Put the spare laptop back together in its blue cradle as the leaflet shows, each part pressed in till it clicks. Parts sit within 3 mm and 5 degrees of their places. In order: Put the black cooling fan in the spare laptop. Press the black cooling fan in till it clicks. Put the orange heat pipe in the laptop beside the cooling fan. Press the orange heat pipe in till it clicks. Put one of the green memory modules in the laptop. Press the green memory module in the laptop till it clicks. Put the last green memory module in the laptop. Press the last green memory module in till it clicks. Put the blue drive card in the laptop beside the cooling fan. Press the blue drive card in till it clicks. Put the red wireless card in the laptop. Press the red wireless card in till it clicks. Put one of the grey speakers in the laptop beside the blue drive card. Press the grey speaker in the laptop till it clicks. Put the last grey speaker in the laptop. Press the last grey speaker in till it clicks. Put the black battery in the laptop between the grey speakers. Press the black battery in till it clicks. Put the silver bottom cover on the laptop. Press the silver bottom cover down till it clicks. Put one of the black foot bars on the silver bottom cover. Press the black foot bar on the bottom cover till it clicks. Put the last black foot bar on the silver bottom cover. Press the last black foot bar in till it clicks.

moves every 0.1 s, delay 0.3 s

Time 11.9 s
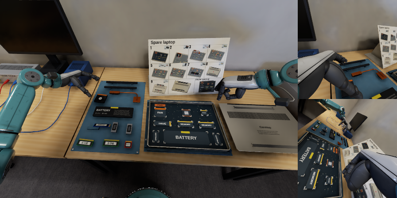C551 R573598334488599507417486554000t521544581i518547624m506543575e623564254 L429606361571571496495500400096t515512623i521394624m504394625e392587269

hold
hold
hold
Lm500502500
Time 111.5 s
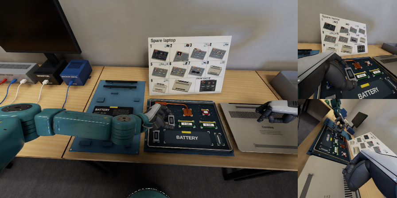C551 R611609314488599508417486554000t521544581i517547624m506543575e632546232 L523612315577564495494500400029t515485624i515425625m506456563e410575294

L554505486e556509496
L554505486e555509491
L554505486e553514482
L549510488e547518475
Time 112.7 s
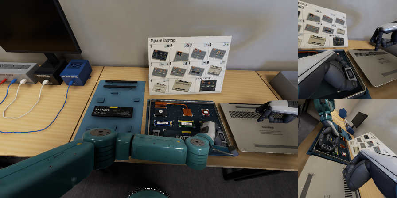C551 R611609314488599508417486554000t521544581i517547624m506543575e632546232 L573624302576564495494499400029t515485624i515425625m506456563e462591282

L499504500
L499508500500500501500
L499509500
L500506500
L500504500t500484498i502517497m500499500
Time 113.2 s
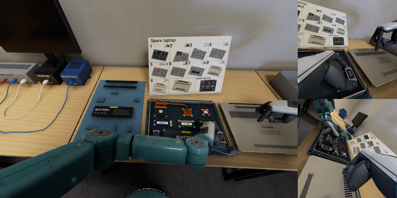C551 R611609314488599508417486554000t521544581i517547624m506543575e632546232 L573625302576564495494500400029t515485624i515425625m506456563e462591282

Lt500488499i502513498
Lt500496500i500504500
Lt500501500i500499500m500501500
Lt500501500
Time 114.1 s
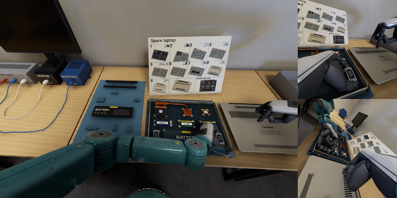C551 R611609314488599508417486554000t521544581i517547624m506543575e632546232 L573627302576565495494499400032t516487625i516423626m506456563e462592281

Li499494499m500500506
Lm500500505
Lt500497500i500502500m500500504
Lt500490499i501510500m500500501
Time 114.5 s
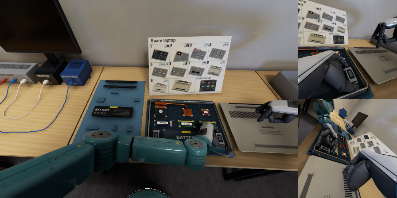C551 R611609314488599508417486554000t521544581i517547624m506543575e632546232 L573627302576565495494500400041t515492625i515415626m506457569e462592281

Lt500484499i501516500m500500497
Lt500484499i501516499
Lm500500497
Lt500496500i500502500m500500497
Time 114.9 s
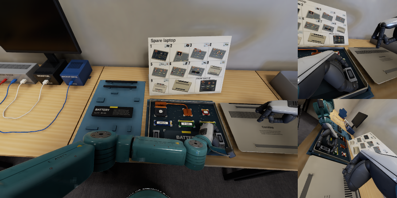C551 R611609314488599508417486554000t521544581i517547624m506543575e632546232 L573627302576565495494499400034t516487624i516420625m506457573e462592281

Lt499500500i500498500m500500497
Lm500499499
Lt500499500m500500501
L500499501t500499500i500501500m500500501
Lt500499500
Lt500501500i500499500
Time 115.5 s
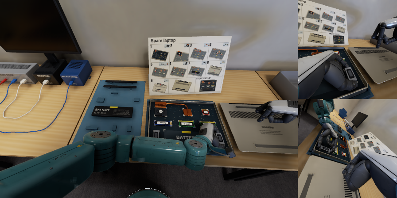C551 R611609314488599508417486554000t521544581i517547624m506543575e632546232 L573627302576565495494499400031t515486625i516422625m506456568e462592281

Lt500501500i500498500
Lt500502500i500497500
Lt500505500i500494500m500500501
Lt500506500i500494500m500500503
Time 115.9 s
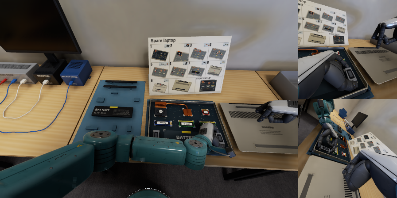C551 R611609314488599508417486554000t521544581i517547624m506543575e632546232 L573627302576565495494499400032t515487625i516422625m506457568e462592281

Lt500504500m500500504
L500499499m500500504
L500495498t500501500i500498500
R499500500 L499490498m500500502
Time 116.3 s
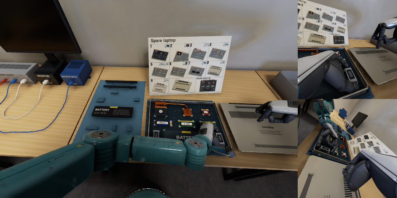C551 R611609314488599508417486554000t521544581i517547624m506543575e632546232 L573627303576565495494499400040t515492625i516416625m506457570e462592281

R493500497 L495483501e494495509
R485500494 L487478504t500502500i500497500e487494513
R476500490 L472481508e473496515
R468500488 L459489511e459498515
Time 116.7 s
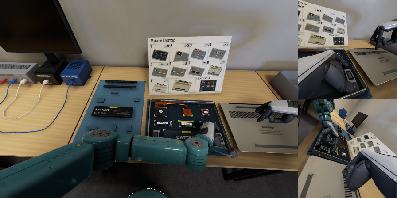C551 R611609313488599508417486554000t521544581i517547624m506543575e632546232 L572624302576565495494499400043t515493625i516414625m506457574e462592282

R459501484 L450496515e451499513
R455503482 L448499516e448498509
R454508483 L448500515e448495506
R456516486 L448500515500500501500e448492504
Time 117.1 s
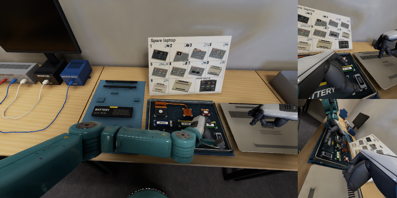C551 R600609309489599508417486554000t521544581i517547624m506543575e633539230 L559617306576565495494500400046t515495625i515411625m506457574e451590288

R464522491 L448501516e448490501
R474525496 L448501515e448487497
R484522499 L448501515e449485494
R491517500 L447501516e451482492
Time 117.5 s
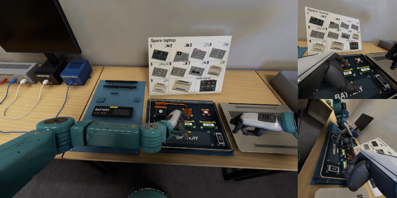C551 R581614303489599508417486554000t521544581i517547624m506543575e633537229 L537617313575566496494500400046t515495625i515411625m506457574e429588291

R496509500 L447501516e453480489
L448500515500500501500e455479487
R500500500 L448500515e458478485
L448501516e461476483
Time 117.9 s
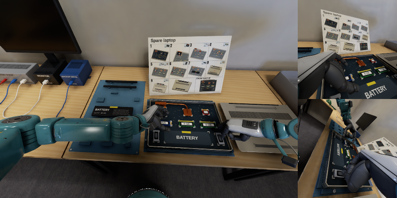C551 R575622302488599508417486554000t521544581i517547624m506543575e632548230 L515618319575566496494500400046t515495625i515411625m506457574e408582289

L447501515e465475481
L447501515e468474481
L447501515500500501500
L448501516
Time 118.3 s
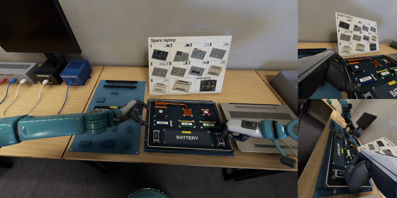C551 R574622302488599508417486554000t521544581i517547624m506543575e632549230 L493618326575566496494500400046t515495625i515411625m506457574e390573283

L448500516
L449501515
L455503513
L463507511500500501500
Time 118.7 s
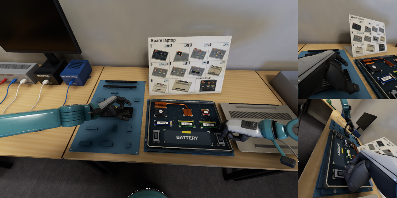C551 R574622302488599508417486554000t521544581i517547624m506543575e632549230 L471618333574567496494500400046t515495625i515411625m506457574e378562275

L477511507
L489513503
L497510500
hold
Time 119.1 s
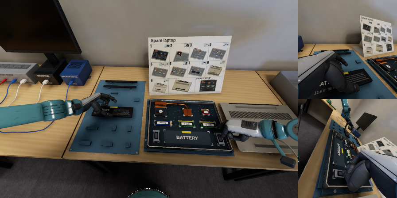C551 R574622302488599508417486554000t521544581i517547624m506543575e632549230 L453620338574567496494500400046t515495625i515411625m506457574e373553271

L500501500
hold
R500501500 L500501500
R501507499 L500507500
R501514497 L500512501
R502517496 L500512501
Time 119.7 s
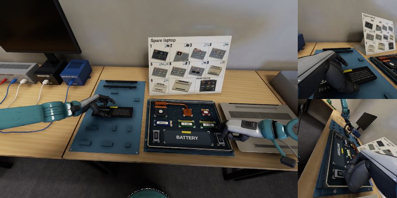C551 R574622302488599508417486554000t521544581i517547624m506543575e632549230 L452623338574567496494500400046t515495625i515411625m506457574e373554271

R504520495i500502501e499505501 L500509500
R504520495 L501505500
hold
R504520495i499503501
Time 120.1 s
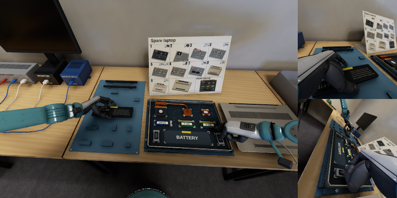C551 R575625302488599509417485554000t521544581i518546624m506543575e632551230 L452627339574567496494500400046t515495625i515411625m506457574e374557272

Ri499504501 Lt500499500i500503500
Lt500497500i500505500
hold
Ri499503501 Lt500497500i500505500
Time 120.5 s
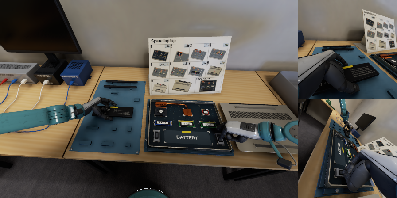C551 R575625303487599509418484554000t521544581i518546624m506543575e632550231 L452628339574567496494500400046t515495625i515411625m506457574e375559272

Lt500497500i500505500
Li499500500
Lt500497500i500499500
Li500499500
Lt500497500
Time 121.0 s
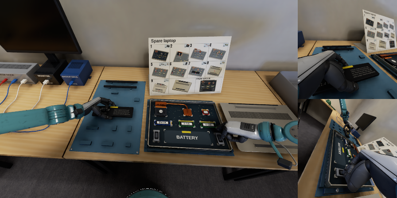C551 R575625303487599509418484554000t521543581i518546624m506543575e632550231 L452628339574567496494500400039t516491625i515417625m506457574e375558272

Ri499504501 Lt500497500
Lt500497500
Lt500496500i500505500
Lt501486498i501515498m500500497
Lt501477496i502524496
R503517495 Lt501475495i502525496m500500497
R502502498 Lt502472494i503527495m500500497
R500487500i499505501 Lm500500497
R498484502i499505501 Lm500500497
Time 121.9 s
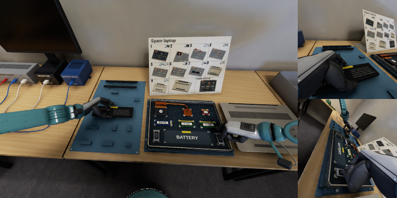C551 R575625303487599509418484554000t521543581i518546624m506543575e632550231 L452628339574567496494500400033t515486624i515419625m506457572e374558272

Ri500502501 L500500500m500500497
Ri500501500
Li502528494m500500497
R500498500
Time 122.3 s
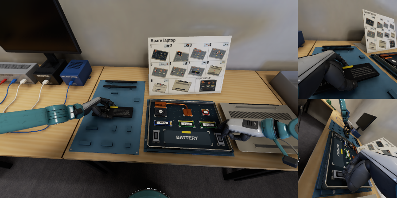C551 R574621302488599508417486554000t521543581i517547624m506543575e632547230 L452628338574567496494500400033t515485624i516419625m506457568e374558271

R503489501i500499500 L500497500
R507481504i500498500 L501492500m500499498
R519478512i500499500 L505484498
R530481519i500501500 L511480495
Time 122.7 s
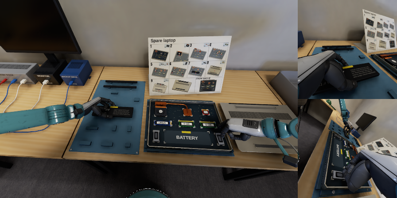C551 R575620302488599508417486554000t521544581i517548624m506543575e632547230 L452628338574567496494500400033t515485624i516419625m506457565e374558271

R535486522 L525483490
R534491522 L539490486e505515502
R528495518i500502501 L548496482e511524506
R520497513i500502501 L552498481e516527510
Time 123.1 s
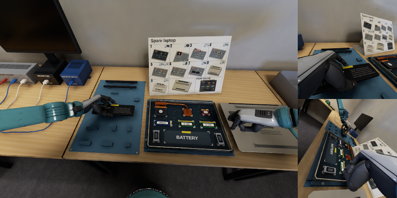C551 R584611308488599508417486554000t521544581i518546624m506543575e633542230 L455622337574568496494500400033t515485624i516419625m506456563e373555271

R511499506 L552499480e520528512
R504500502 L552499479e524529514
L552500479e528529515
L553500480e533528516
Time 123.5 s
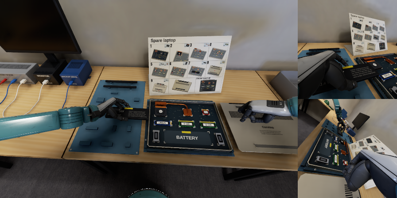C551 R594609314488599508417486554000t521544581i518547624m506543575e632547232 L475620329574568496494500400033t515485624i516419625m506456563e377563273

L552500480e537527516
L552500480e540527515
L552500479e544526513
L552499480e547524510
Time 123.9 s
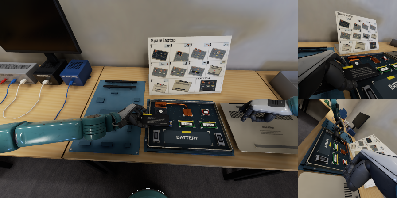C551 R595609314488599508417486554000t521544581i518547624m506543575e632547232 L497620321574567496494500400033t515485624i516419625m506456563e389575279

L552499480t504473494m500499499e549522508
L550500480500499500500e550519505
L545502482e546515502
L538503485e538512499
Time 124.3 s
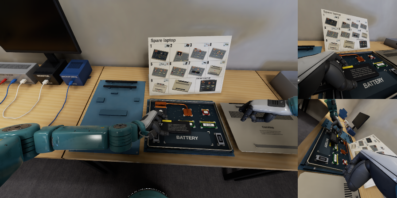C551 R595609314488599508417486554000t521544581i518547624m506543575e632547232 L519620312574567496494500400033t515485624i516419625m506456563e407586284

L524508490
L512511495
L504508499
hold
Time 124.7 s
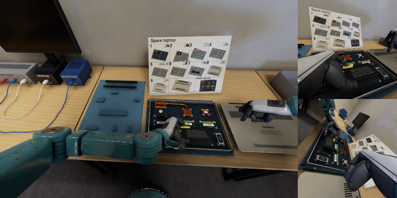C551 R595609314488599508417486554000t521544581i518547624m506543575e632547232 L537621305574567496495500400034t516485625i516419625m506455562e426593285

hold
hold
L499503500499501499500
L499507500498502499500
L499508500
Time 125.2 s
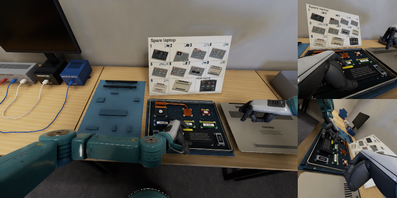C551 R595609314488599508417486554000t521544581i518547624m506543575e632547232 L539624304574568496495500400034t516485625i516419625m506455562e429595284

L499506500
L500503500
L500502500t501480497i501521497
Lt500493499i500507499
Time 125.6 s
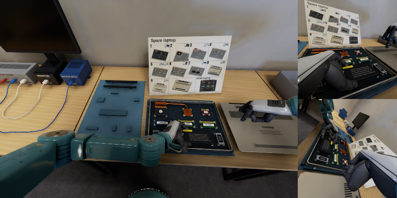C551 R595609314488599508417486554000t521544581i518547624m506543575e632547232 L539626304574567494494498400034t516485625i516419625m506455562e428595283

Lt500501500i500499500
L500500500500500500500t501501500i500499500
Lt501501500i500498500
Lt501502500i500498500
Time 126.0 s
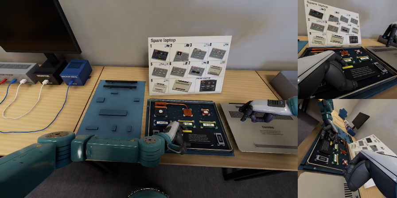C551 R595609314488599508417486554000t521544581i518547624m506543575e632547232 L539627304574567494494498400034t515486625i515419625m506455562e428596283

Lt500506500i500495500m500501502
Li500496500m500502506
Lt500503500i500499500m500502507
Lt500501500i500502500m500501507
Lm500500506
hold
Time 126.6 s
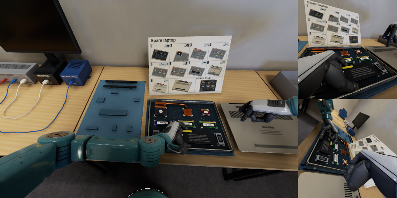C551 R595609314488599508417486554000t521544581i518547624m506543575e632547232 L539627304574567494494498400042t516492625i515413625m506456565e428596283

Lt499501499
Lm500500501
hold
hold
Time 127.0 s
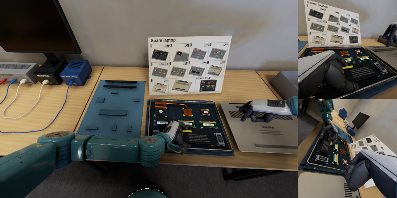C551 R595609314488599508417486554000t521544581i518547624m506543575e632547232 L539627304574567494494498400041t516492625i515414625m506457573e428596283

hold
L500496499t499503500i500498500
R499500500 L499490498t499504500
R492500498 L497482500e498492509
R483500496 L493476503500500502500i500499500e496487513
R472500494 L483474508501500508500t501506500i500494500e493480518
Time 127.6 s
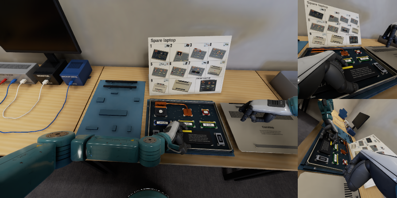C551 R595609314488599508417486554000t521544581i518547624m506543575e632547232 L539626304574567494494498400042t515492624i515413625m506457574e428596283

R462500492 L473476513501500514500t501509500i500490500e488474521
R453500490 L464483518501500517500e483471521
R448500488 L460488519501500517500e479471518
R445500488 L458491520501500517500
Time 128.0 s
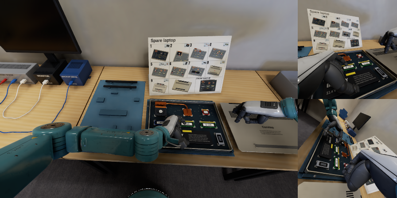C551 R586609313489599507417486554000t521544581i518547624m506543575e632547232 L533616306569572495494499400050t515498624i515409625m506457574e426591288

R445501488 L460492519501500517500
R447507489 L466493517501500517500
R450514490 L472494514501500517500
R459521494 L480496511501500518500e504479512
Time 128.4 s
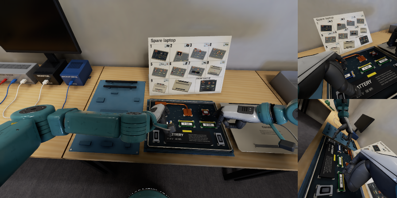C551 R564609308489599508417486554000t521544581i518547624m506543575e631553235 L516612314550587497494499400059t515504624i515403625m506457574e419579295

R470526497 L487497508501500517500e511482512
R481524499 L494498504501500510500e509490508
R489519500 L498500501501500504500
R496510500
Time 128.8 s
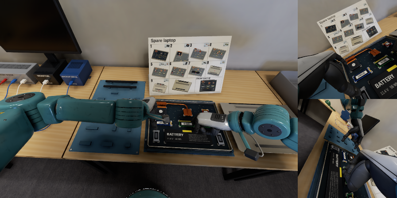C551 R545616305488599507417486554000t521544581i518547624m506543575e625568241 L504610320527596498494500400059t515504624i515403625m506457574e416570299

L500499499500500500500
R500500500
L500500500
hold
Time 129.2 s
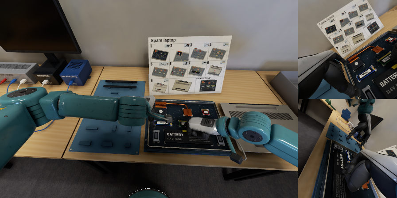C551 R541622305488599507417486554000t521544581i518547624m506543575e621576242 L503610320520598499494500400059t515504624i515403625m506457574e418567301

hold
R501507499
R502514499
R503517498
R505520498
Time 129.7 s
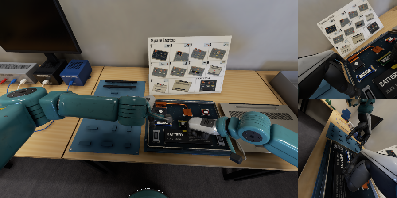C551 R540622305488599508417486554000t521544581i518547624m506543575e621576242 L503610320521598499494500400059t515504624i515403625m506457574e418567301

R505520498i499502501
R505518497i499503501
R504507498 L501501502
R503493499i499503501
